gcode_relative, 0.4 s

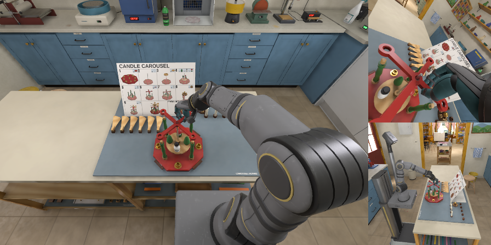R 429 167 225, -2 3 -100, 70 71 1, 9, tips 12 29 104, 19 50 105, 6 50 105. Base. Head 0 52. Camera 15 159 721, 62 0 -78, 0 -100 0

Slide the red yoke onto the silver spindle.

G91 G1 X0.1 Y-0.4 Z-13.2 A0.0 B0.0 C0.0 S0.0
